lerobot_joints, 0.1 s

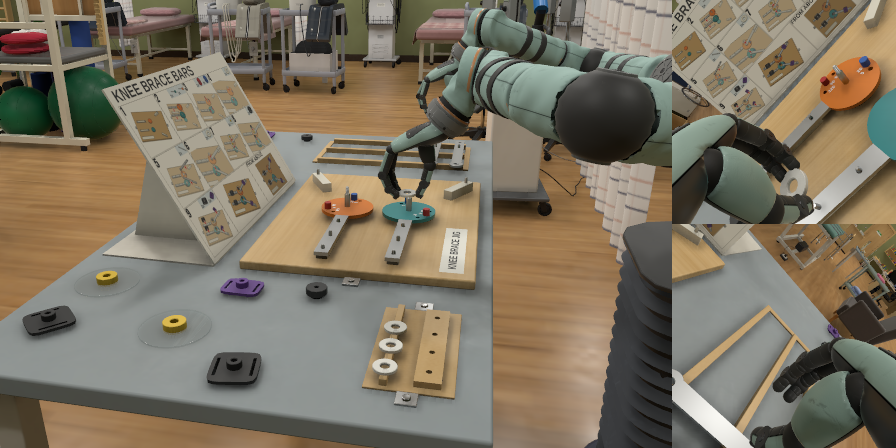R joints 50 83 -11 104 99 -93 58, 581 -392 120, 0 0 -100, 100 -1 0, 34, tips 12 16 104, 18 62 105, 3 63 105. L joints 107 67 -76 114 92 -92 103, 584 141 106, 1 0 -100, -100 -1 -1, 21, tips 13 -23 105, 20 -56 105, 5 -57 106. Torso joints 117. Base. Camera 482 1092 432, 21 -90 -37, -98 -22 -1
{"right_j1.pos": 50.1, "right_j2.pos": 82.7, "right_j3.pos": -10.6, "right_j4.pos": 103.6, "right_j5.pos": 99.5, "right_j6.pos": -93.4, "right_j7.pos": 57.6, "right_grip.pos": 42, "right_thumb_x.pos": 12.5, "right_thumb_y.pos": 16.2, "right_thumb_z.pos": 104.5, "right_index_x.pos": 17.7, "right_index_y.pos": 62.3, "right_index_z.pos": 105.1, "right_middle_x.pos": 3.1, "right_middle_y.pos": 63.0, "right_middle_z.pos": 105.4, "left_j1.pos": 106.5, "left_j2.pos": 66.6, "left_j3.pos": -75.5, "left_j4.pos": 114.0, "left_j5.pos": 91.8, "left_j6.pos": -91.6, "left_j7.pos": 103.5, "left_grip.pos": 26, "left_thumb_x.pos": 12.5, "left_thumb_y.pos": -22.5, "left_thumb_z.pos": 104.5, "left_index_x.pos": 19.9, "left_index_y.pos": -56.0, "left_index_z.pos": 105.1, "left_middle_x.pos": 5.0, "left_middle_y.pos": -56.8, "left_middle_z.pos": 106.0, "t1.pos": 117.5, "forward.pos": 0.0, "left.pos": 0.0, "turn_left.pos": 0.0}

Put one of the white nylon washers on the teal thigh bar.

{"right_j1.pos": 49.9, "right_j2.pos": 82.7, "right_j3.pos": -10.5, "right_j4.pos": 103.6, "right_j5.pos": 99.4, "right_j6.pos": -93.2, "right_j7.pos": 57.5, "right_grip.pos": 42, "right_thumb_x.pos": 12.2, "right_thumb_y.pos": 16.4, "right_thumb_z.pos": 104.5, "right_index_x.pos": 17.7, "right_index_y.pos": 62.3, "right_index_z.pos": 105.0, "right_middle_x.pos": 3.1, "right_middle_y.pos": 63.1, "right_middle_z.pos": 105.3, "left_j1.pos": 109.8, "left_j2.pos": 57.9, "left_j3.pos": -77.7, "left_j4.pos": 109.7, "left_j5.pos": 92.1, "left_j6.pos": -94.1, "left_j7.pos": 108.9, "left_grip.pos": 8, "left_thumb_x.pos": 12.8, "left_thumb_y.pos": -33.3, "left_thumb_z.pos": 101.7, "left_index_x.pos": 19.3, "left_index_y.pos": -52.2, "left_index_z.pos": 104.1, "left_middle_x.pos": 4.9, "left_middle_y.pos": -49.8, "left_middle_z.pos": 103.8, "t1.pos": 118.0, "forward.pos": -0.1, "left.pos": 0.1, "turn_left.pos": 0.0}
